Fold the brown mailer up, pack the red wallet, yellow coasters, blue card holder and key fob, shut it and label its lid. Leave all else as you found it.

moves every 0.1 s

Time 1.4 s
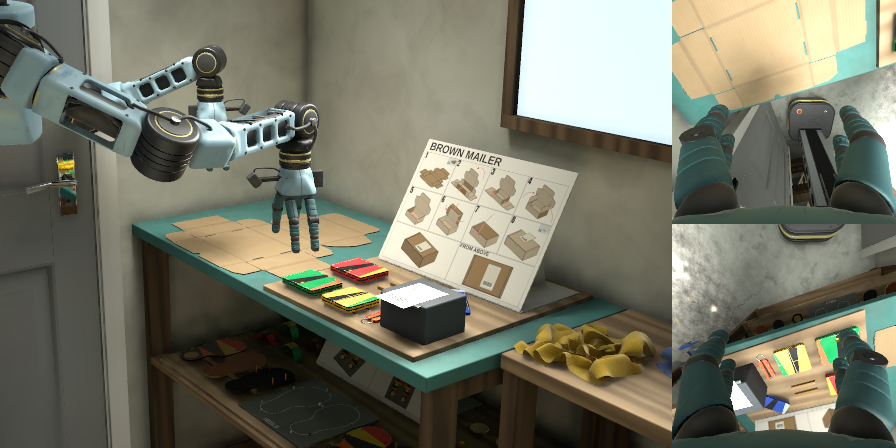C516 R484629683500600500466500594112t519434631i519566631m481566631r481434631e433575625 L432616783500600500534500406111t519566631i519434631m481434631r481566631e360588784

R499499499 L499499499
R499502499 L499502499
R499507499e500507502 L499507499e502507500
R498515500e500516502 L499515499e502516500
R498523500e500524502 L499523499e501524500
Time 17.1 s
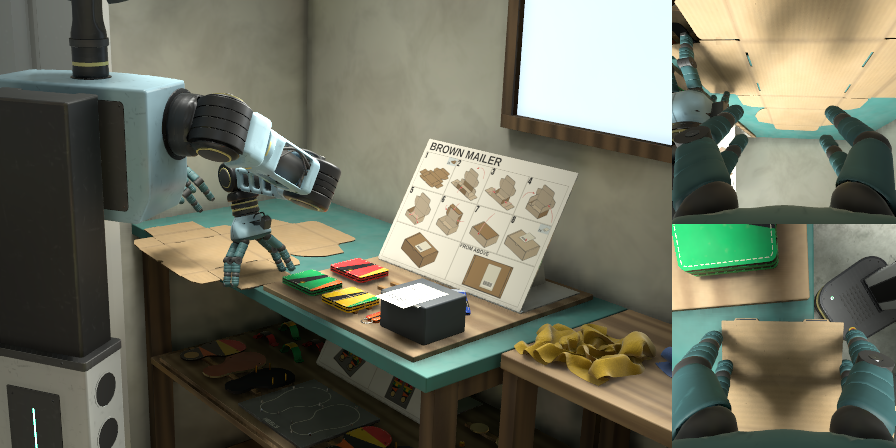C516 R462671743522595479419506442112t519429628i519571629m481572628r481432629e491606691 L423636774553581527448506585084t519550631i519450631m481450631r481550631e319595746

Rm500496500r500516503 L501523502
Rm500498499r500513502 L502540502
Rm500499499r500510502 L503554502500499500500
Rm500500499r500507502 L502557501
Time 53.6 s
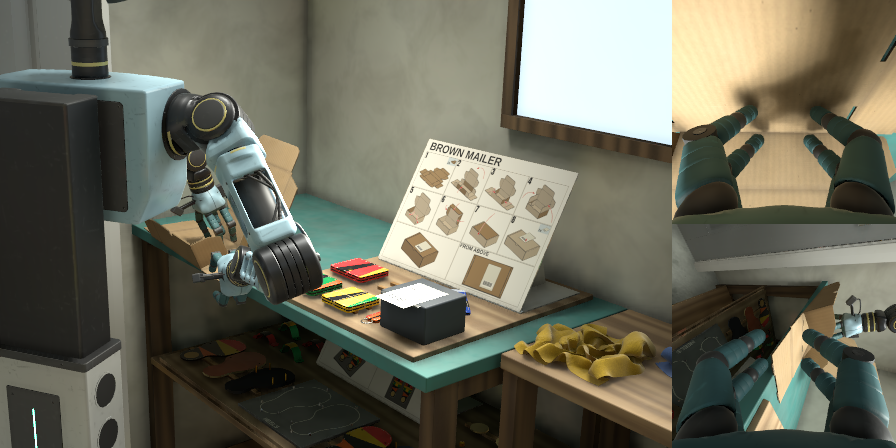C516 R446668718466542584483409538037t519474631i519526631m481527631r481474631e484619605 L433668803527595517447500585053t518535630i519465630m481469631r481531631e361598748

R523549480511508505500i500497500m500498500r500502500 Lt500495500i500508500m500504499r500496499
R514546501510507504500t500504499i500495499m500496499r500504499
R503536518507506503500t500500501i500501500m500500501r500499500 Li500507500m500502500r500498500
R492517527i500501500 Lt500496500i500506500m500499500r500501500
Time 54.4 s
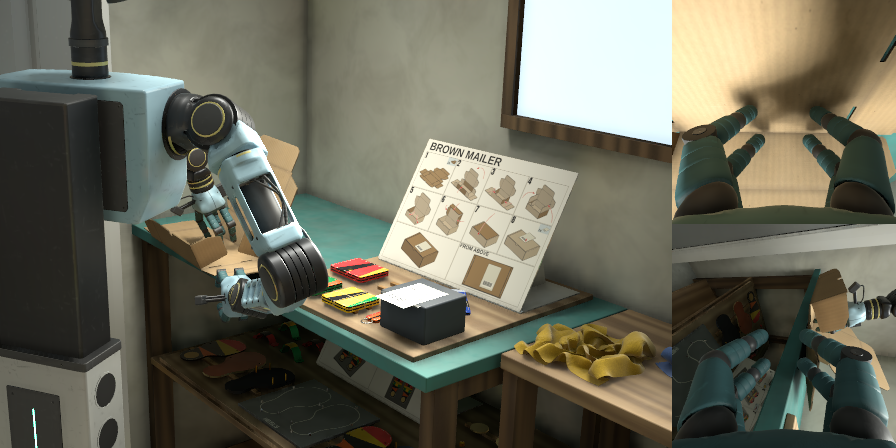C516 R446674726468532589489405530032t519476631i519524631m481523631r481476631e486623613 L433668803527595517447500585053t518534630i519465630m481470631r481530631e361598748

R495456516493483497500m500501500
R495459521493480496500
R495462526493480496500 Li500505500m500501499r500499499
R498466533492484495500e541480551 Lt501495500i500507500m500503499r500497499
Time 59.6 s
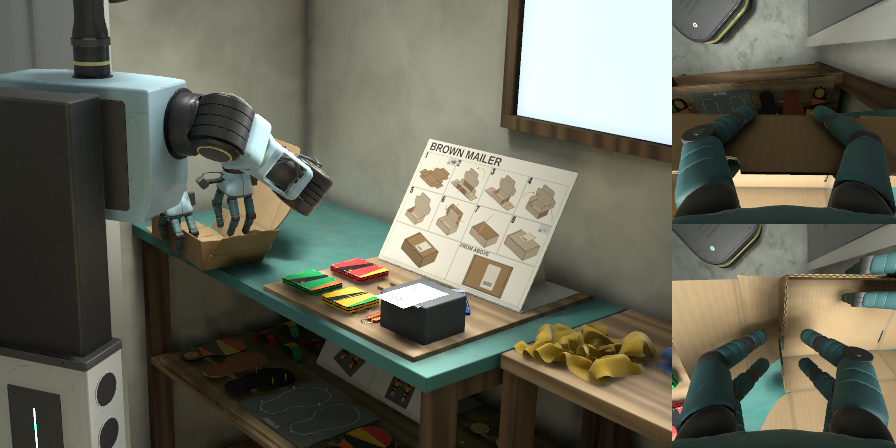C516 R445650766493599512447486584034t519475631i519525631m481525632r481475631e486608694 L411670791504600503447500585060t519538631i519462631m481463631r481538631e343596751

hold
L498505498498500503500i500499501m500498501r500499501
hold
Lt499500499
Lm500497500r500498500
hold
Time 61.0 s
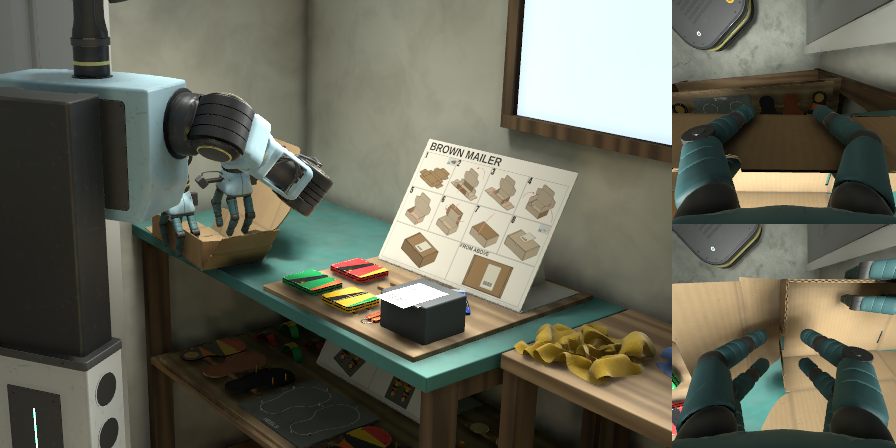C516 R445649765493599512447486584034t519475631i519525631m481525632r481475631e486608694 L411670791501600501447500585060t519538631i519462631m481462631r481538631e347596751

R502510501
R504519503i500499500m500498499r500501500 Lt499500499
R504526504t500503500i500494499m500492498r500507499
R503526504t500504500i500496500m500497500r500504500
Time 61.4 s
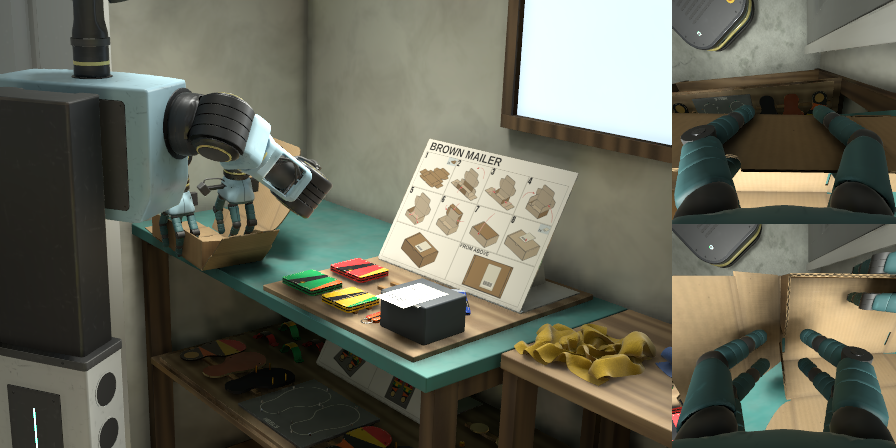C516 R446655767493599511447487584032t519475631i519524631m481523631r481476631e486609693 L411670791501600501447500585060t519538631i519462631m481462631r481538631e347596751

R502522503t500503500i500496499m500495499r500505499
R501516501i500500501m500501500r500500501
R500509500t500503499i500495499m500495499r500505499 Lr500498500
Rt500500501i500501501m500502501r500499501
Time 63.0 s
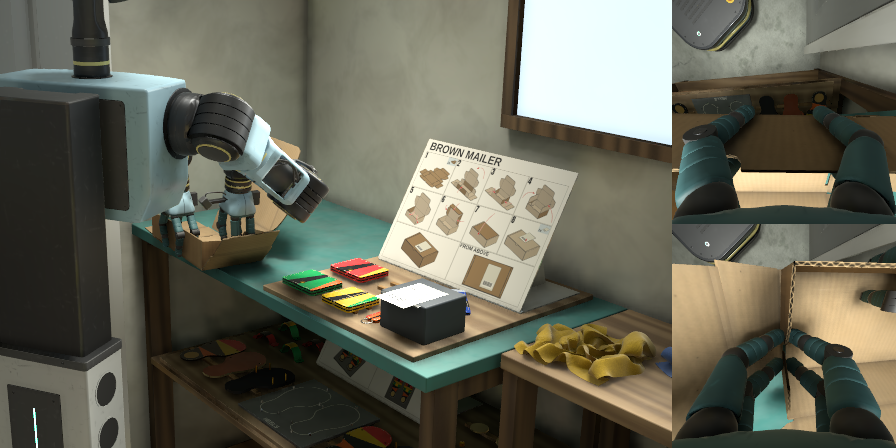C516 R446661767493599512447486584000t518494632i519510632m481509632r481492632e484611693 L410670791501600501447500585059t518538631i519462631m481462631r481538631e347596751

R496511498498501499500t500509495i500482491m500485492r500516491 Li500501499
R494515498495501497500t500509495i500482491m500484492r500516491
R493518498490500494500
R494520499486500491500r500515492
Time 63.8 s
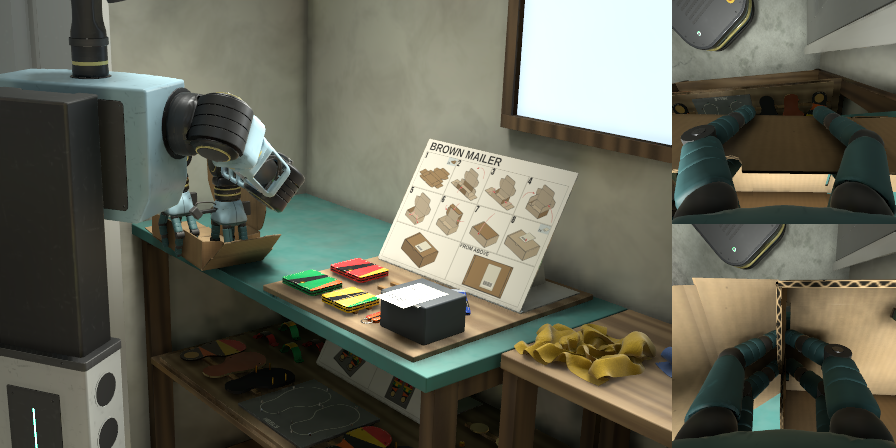C516 R443669767503600495447506584000t518493630i519506630m481507630r481494631e473608700 L410670790501600501447500585059t518538631i519462631m481461631r481538631e347596751

R500504502500500500500 L499503499
R498499505502500501500 L498502499
R495498510504500502500 L496499497
R493498513505500503500 L493497494
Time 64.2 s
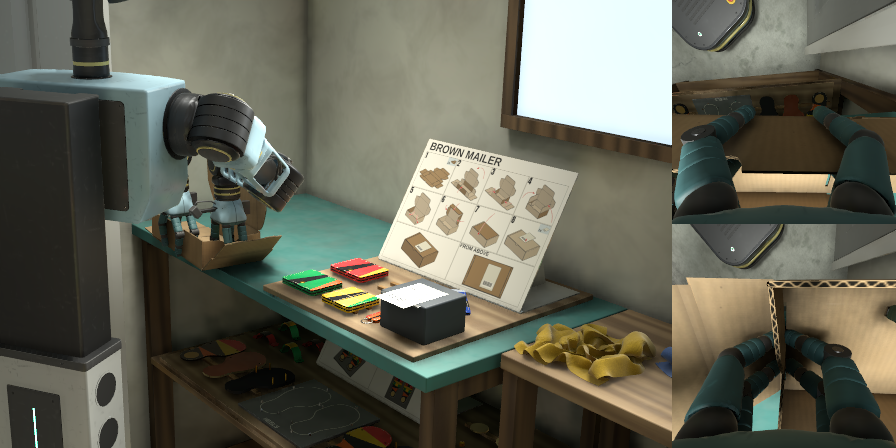C516 R443668768502600496447505584000t518492631i519506630m481507631r481493631e472608701 L410670790501600500446500584059t518538631i519462631m481461631r481537631e346596751

R498498509504498502500 L494497489500499501500m500498500
R506499502503495501500 L498497485500496500500m500501500r500500501
R517499497502491501500 L507498481500491500500m500503500r500502500
R525500495501488501500 L517498477500488500500
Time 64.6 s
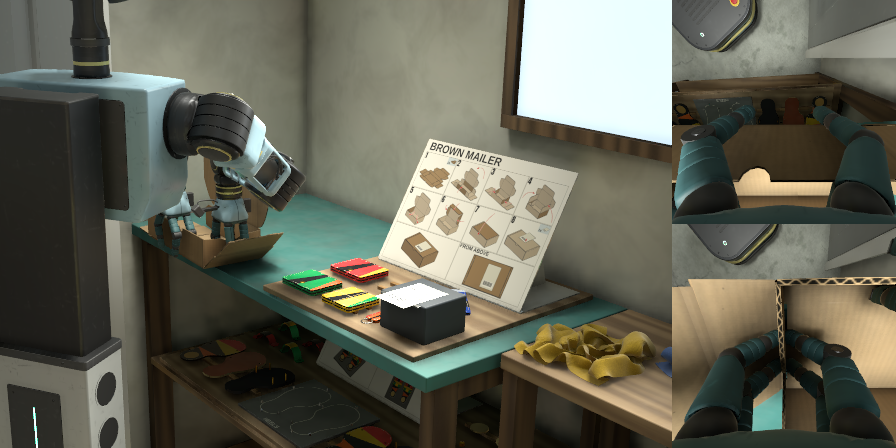C516 R444668771500600500442500581000t518493631i519507630m481507631r481493631e474608700 L409669786501600501443500582059t518538631i519462631m481460632r481536632e343596751

R531500495500486500500 L523499476499486500500m500502499
R533500495500485500500 L525500476499485500500m500502499
R532500496500485500500 L525500476500485500500
R531500496500485500500 L526499476500485500500
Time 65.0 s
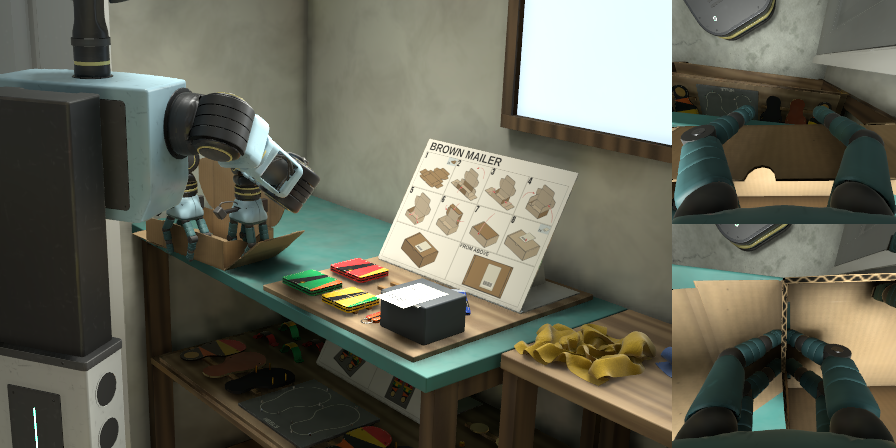C516 R455668770500600500429500570000t519493631i519507630m481507631r481493631e481608697 L418669778500600500429500570059t518538631i519462631m481462631r481538631e348598750

R530500496500485500500 L527499476500485500500
R530500496500485500500 L527500477500485500500e523502496
R530500497500485499500 L528500477500485500500e524501496
R529500498500485499500 L528500478500485500500m500499500
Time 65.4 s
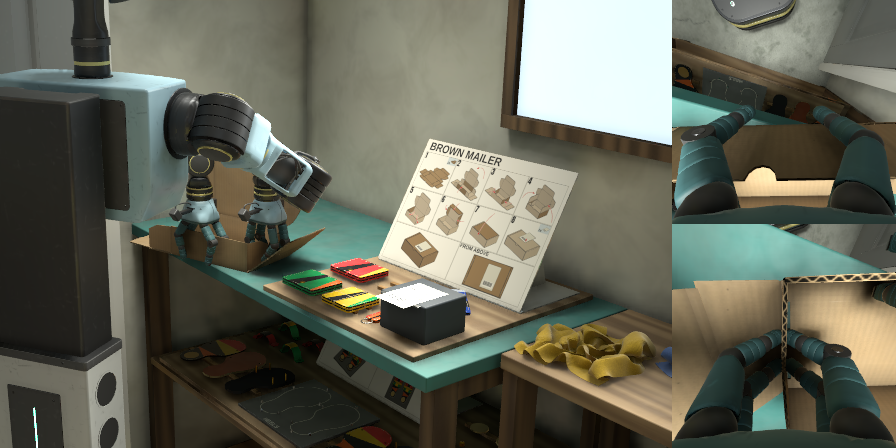C516 R466668769500600500417500555000t519493631i519507630m481507631r481493631e486607695 L427669770500600500417500556059t518538631i519462631m481463631r481538631e355599749

R528500498500485500500 L528499478500485500500
R526500498500485500500 L527499478500485499500
R521500498500485500500 L523499478500485499500
R515500499500485499500 L518500478500485499500
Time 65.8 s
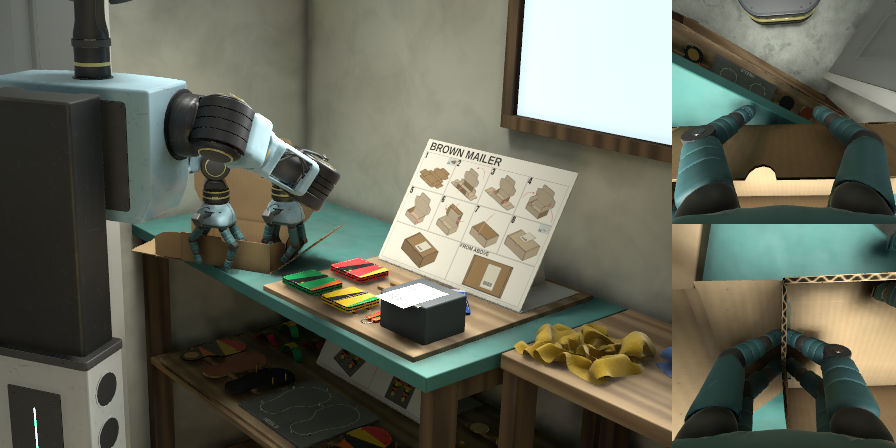C516 R475668768500600500408500539000t519493631i519507630m481507631r481493631e490605693 L437669763500600500408500539059t518538631i519462631m481462631r481538631e364600746

R509500499500485499500 L513500479500485500500
R505500499500485500500e502494502 L510500479500485500500m500500501
R503500499500485500500 L509500480500485500500
R503500499500485500500 L509500480500485499500
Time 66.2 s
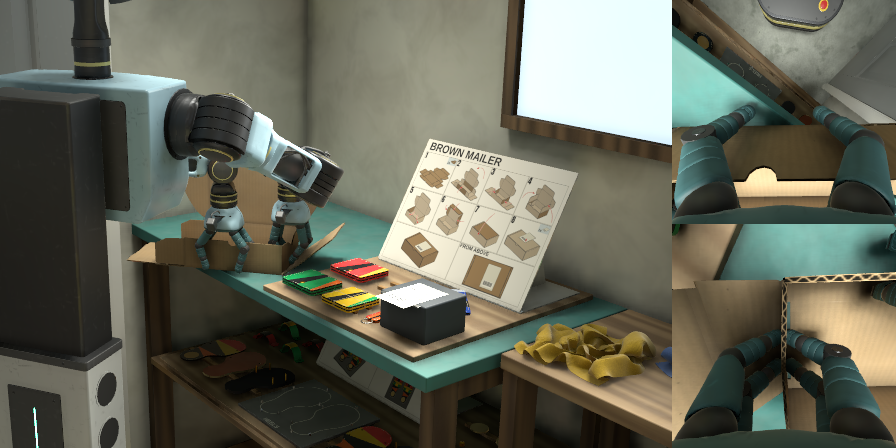C516 R478668768500600500402500521000t519493631i519507630m481507631r481493631e492604693 L442669756500600500402500521059t518538631i519462631m481462631r481538631e367601744

R502500499500485500500 L509500481500485500500
R502500499500485500500 L510499481500486500500
R501500500500487500500 L509499483500487500500
R500500500500489500500 L507499486500489500500
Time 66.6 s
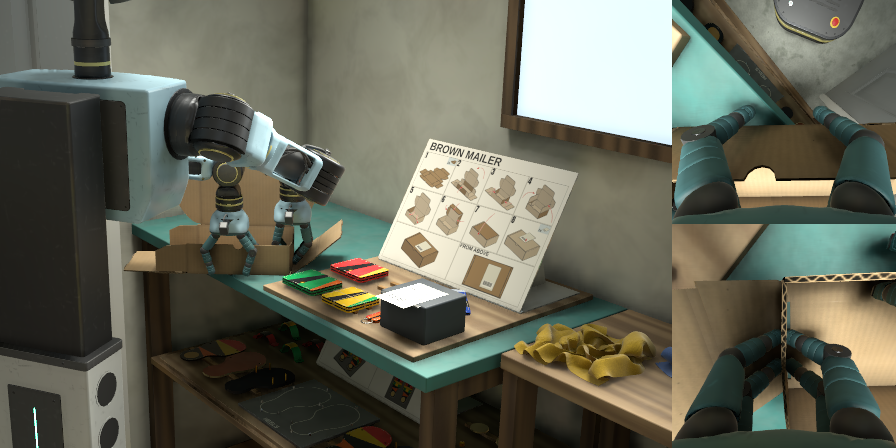C516 R479668768500600500400500505000t519493631i519507630m481507631r481493631e492603693 L445669750500600500400500505059t518538631i519462631m481462632r481538631e370603742

R499500499500493500500 L504500491
R499500499 Lm500500499
hold
hold
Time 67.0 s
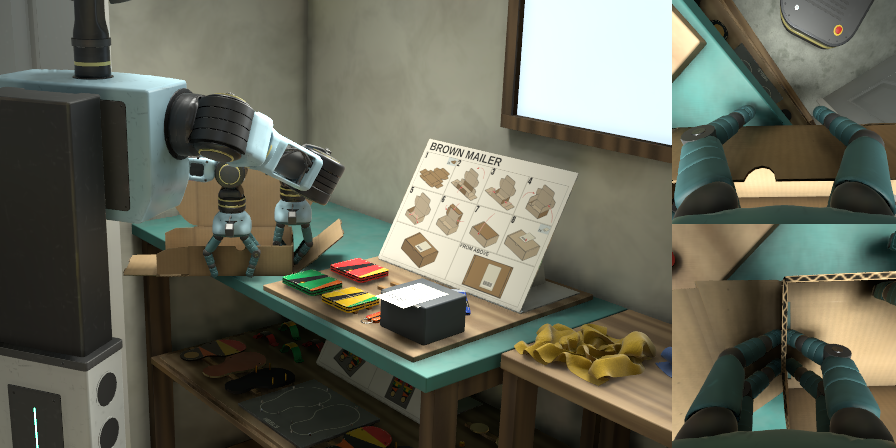C516 R479668768500600500400500497000t519493631i519507630m481507631r481493631e492603694 L447669747500600500400500497059t518538631i519462631m481462631r481538631e371603741

R503500499 L501499499
R507500500t500511495i500484492r500515493 L503499499
R512500500 L504499499
R514500500 L505500500
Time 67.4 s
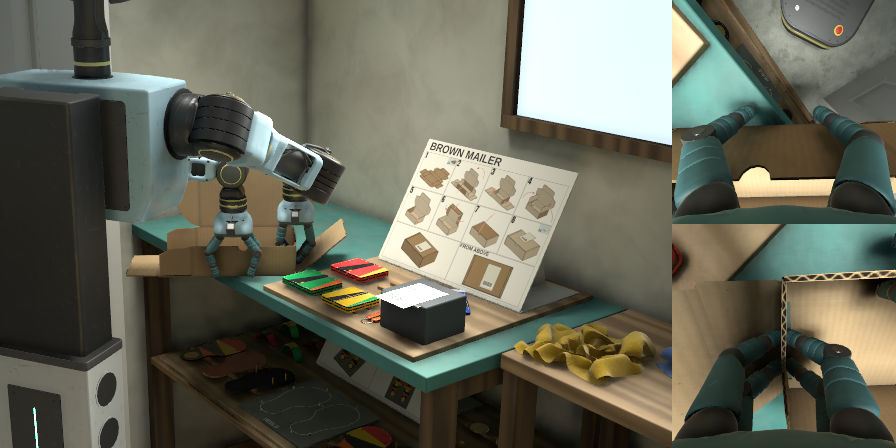C516 R481668769500600500400500497000t519493631i519507630m481507631r481494631e492602693 L448669747500600500400500497059t518538631i519462631m481462631r481538631e372603741

R513500500 L504503500
R508500500 L503506500
R499500499 L501507499
R490500499 L500507499
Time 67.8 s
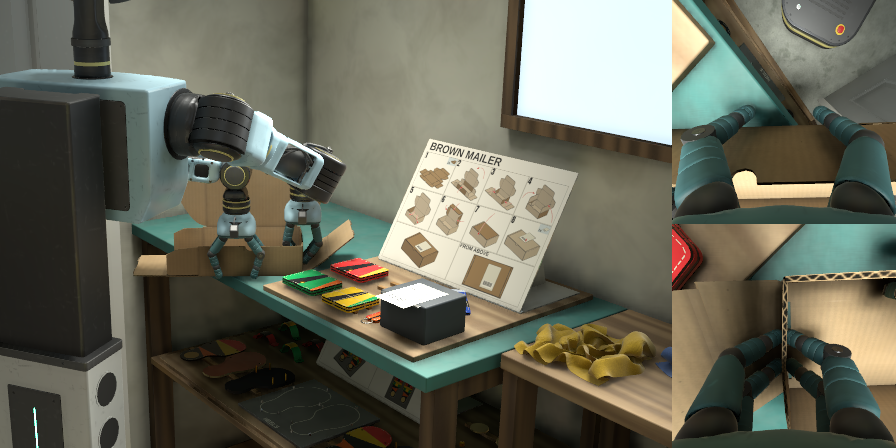C516 R484668769500600500400500497000t519493631i519507630m481507631r481494631e493602693 L449670747500600500400500497059t518538631i519462631m481462631r481539631e374603740

R484502499
R482504499 L498504499500499499500m500499501
R487509499 L495493500
R491512499 L492479501499498499500r500497500
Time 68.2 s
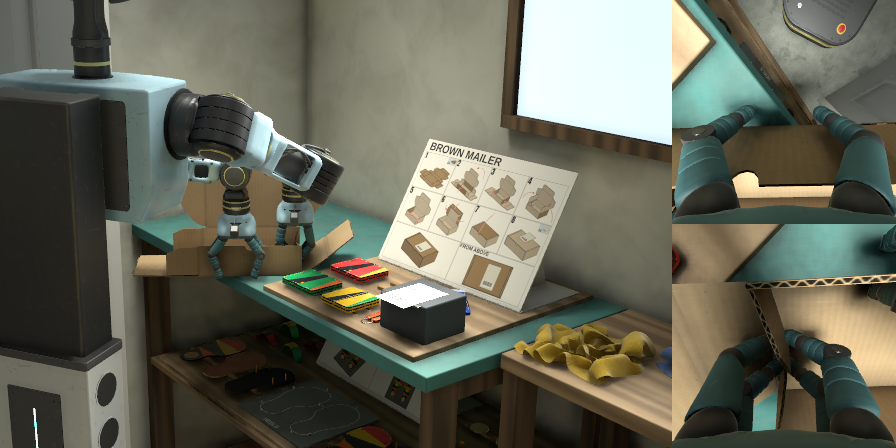C516 R480668769500600500400500497000t518493631i519506630m481507631r481493631e492603694 L449670747500600501400500496059t518538631i519462631m481463631r481539631e373603740

R495515499 L491459502500498499500e488484515
R496516499500500500500 L490447504500498498500i500501500r500499500
R497515499 L487450507501497496500t500496500i500506500m500506500r500495500
L482460509501496493500t500492499i500512499m500512498r500489499
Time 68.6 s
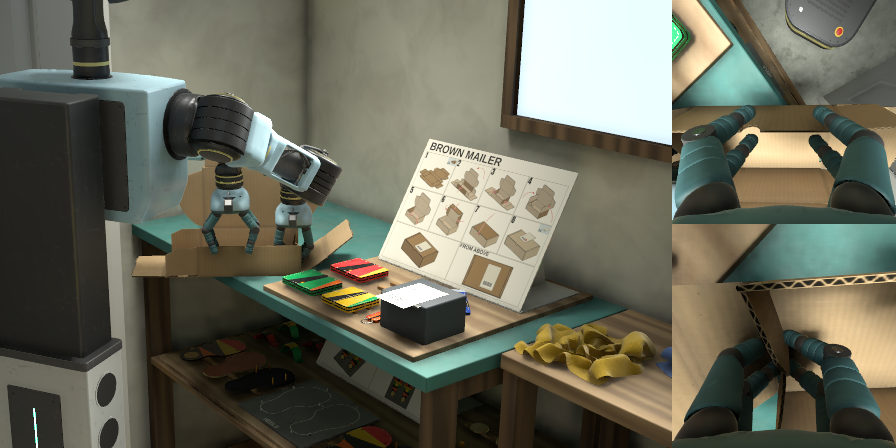C516 R479670769500600501400501497000t518492631i519506630m481506630r481493631e491603694 L446654748503600501400503494057t518537631i519463631m481463631r481537631e368598745

R497513499i500486493r500517492 L478474512502495491500t500495500i500504500m500505499r500496500
L476485513502495490500t500497500i500504500m500504500r500496500
L476492513502495490500t500494500i500509499m500508499r500491499
L476495512502495490500t500499500i500502500m500502500r500498500
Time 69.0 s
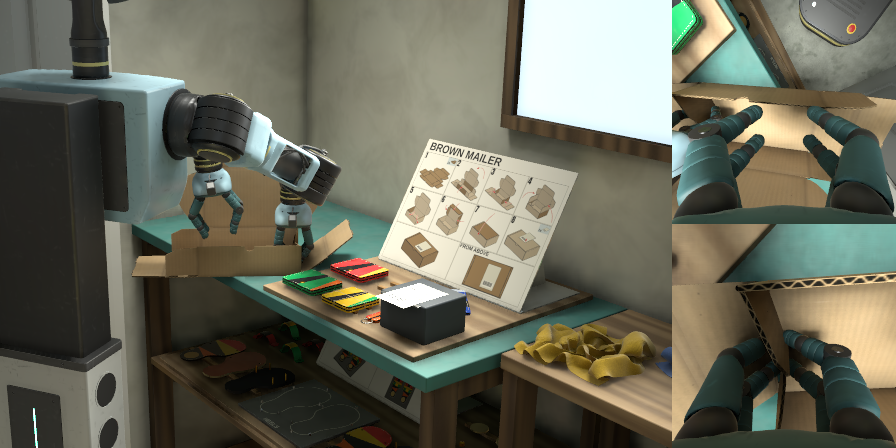C516 R479670769501600501400501497000t518492631i519506630m481506630r481493631e491603694 L438647752515599505402515488042t518530630i519472630m481471631r481529631e354598749

L476495513502495489500t500495500i500507499m500507499r500493499
L476496512502495489500t500496501i500502501m500503501r500498501
L476496513502495489500
L476497512502495490500t500499500r500499500
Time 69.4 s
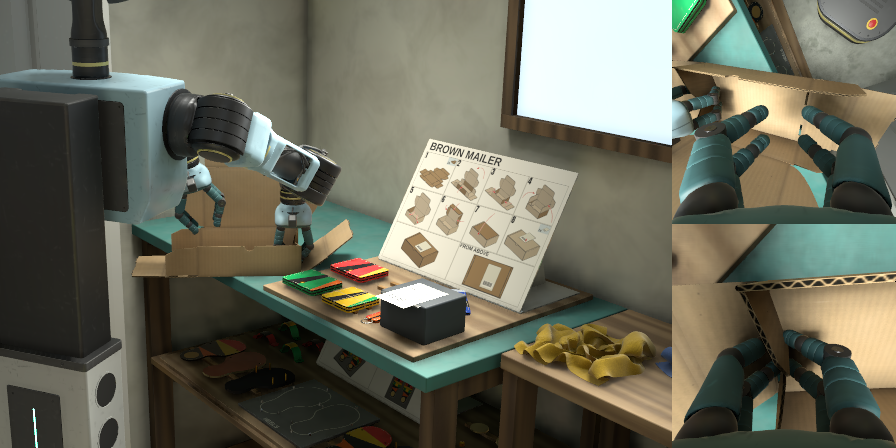C516 R479670769501600501400501497000t518492631i519506630m481506630r481493631e491603694 L430645756528596509406529483033t518525631i519476631m481476631r481524631e339599749

L477497513502495489500t500495498i500508498m500508498r500492498
L477499512502495489500t500495500i500504500m500505500r500495500
L477501512502495489500i500504501
L477503512502495489500t500497501i500503501m500503501r500498501
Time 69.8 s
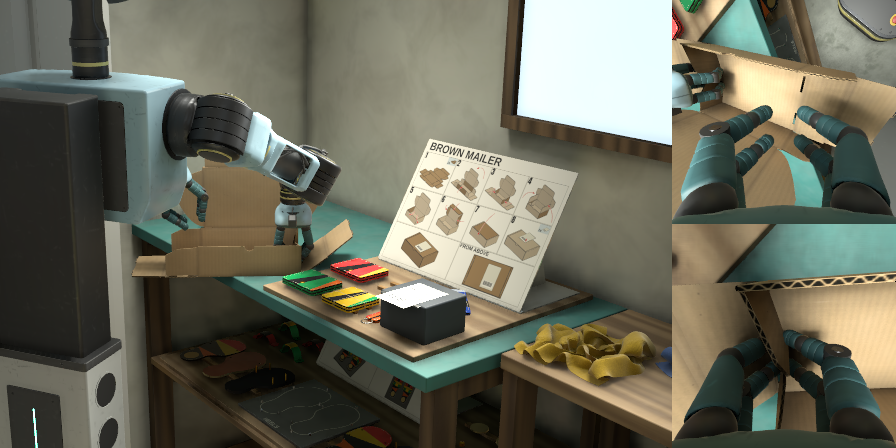C516 R479670769501600501400501497000t518492631i519506630m481506630r481493631e491603694 L422644760540591514412542478024t518521631i519480631m481481631r481519630e324600746

L477505512502495489500t500496500i500504500m500504500r500497500
L477506512503495489500t500495500i500505500m500504500r500496500
L477507512503495490500t500495500i500505500m500504500r500496500
L477507512503495489500t500495500i500504500m500504500r500496500
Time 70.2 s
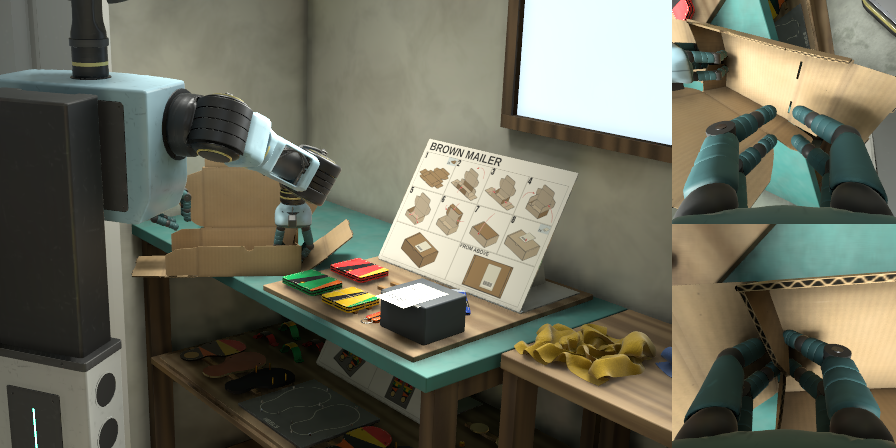C516 R479670769501600501400501497000t518492631i519506630m481506630r481493631e491603694 L414646764550584520420554474014t518516631i519485631m481485631r481516631e311600740

L477507512502495489500t500495500i500505500m500504500r500496500
L477508512502496489500t500495500i500505500m500504500r500496500
L480508510502496490500t500495500i500505500m500504500r500496500
L484506509502497492500t500495500i500505500m500504500r500496500
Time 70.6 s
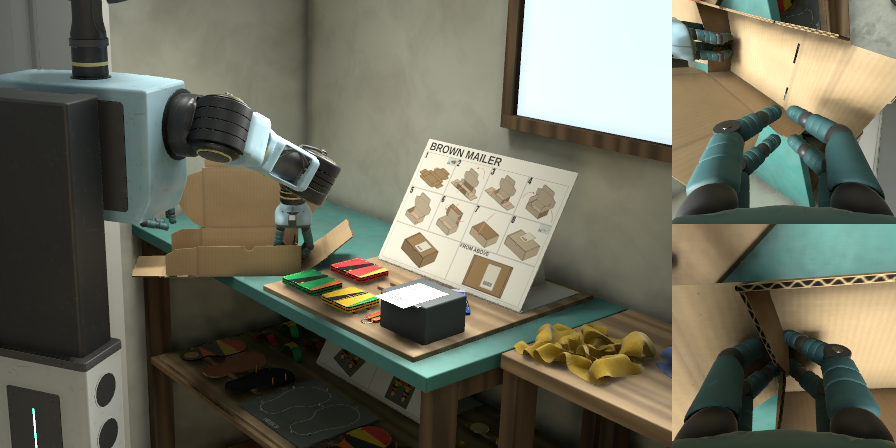C516 R479670769501600501400501497000t518492631i519505629m481506630r481493631e491603694 L406648768560576525429565472002t518509631i519491631m481489631r481511631e301597734

L490504506501498495500t500495500i500505500m500504500r500496500
Lm500504500r500496500
Lm500504500r500496500
Lm500501500r500499500
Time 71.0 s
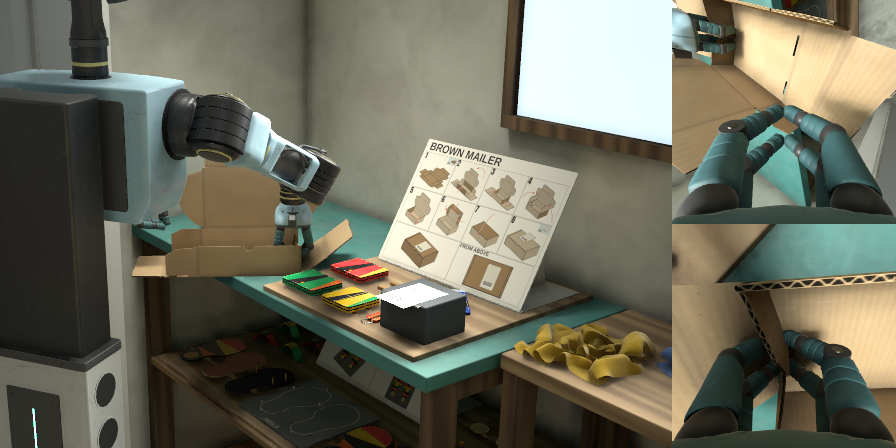C516 R479670769501600501400501497000t518492631i519505629m481506630r481493631e491603694 L404649769563573527433568471000t518506632i519493632m481493631r481508631e298596731

Lt500495498i500507497m500505498r500496498
Lr500495498
Li500507497
L501501502
L502502504
Lr500496498
Li500506497
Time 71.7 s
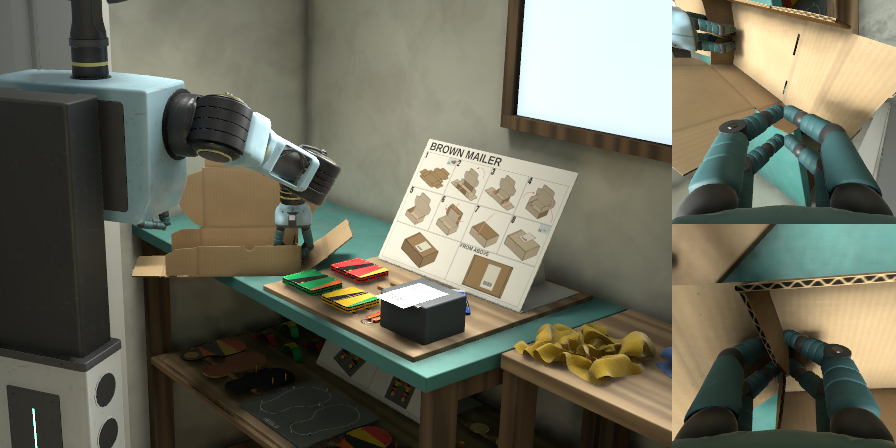C516 R479670769501600501400501497000t518492631i519505629m481506630r481493631e491603694 L404649769563573527433568471000t518506631i519493632m481494631r481507631e298596732

Lt500496498
Lm500504498
Lt500497498
L500501502
L497507513500499500500i500505497
L493514526500498500500r500497498
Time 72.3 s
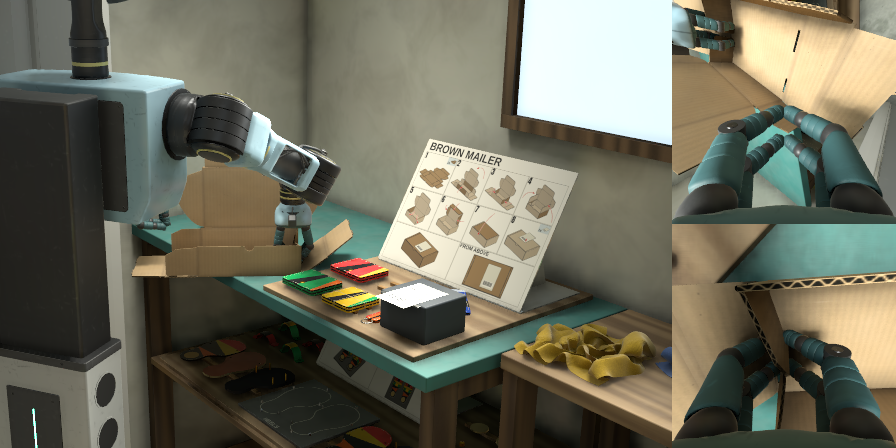C516 R479670769501600501400501497000t518492631i519505629m481506630r481493631e491603694 L404650772562573528433568471000t518506631i519493631m481494631r481507631e298597732

L491523540500497500500i500505498
L493529547500497500500t500497499i500505498e514506510
L507532541
L523531526t500498499i500505498
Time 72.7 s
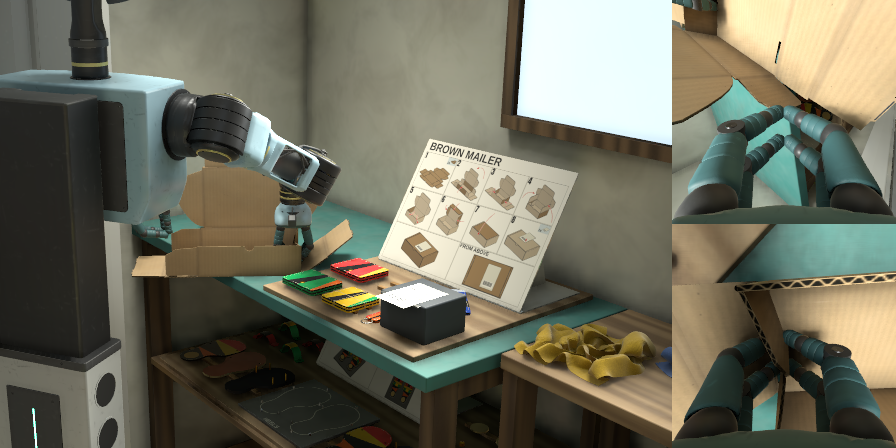C516 R479670769501600501400501497000t518492631i519505629m481506630r481493631e491603694 L403660786562573529434569469000t518506631i519494630m481494630r481507630e303599735

L528524500
L524516476
L520507462501503499500i500504498
L521502459501507497500
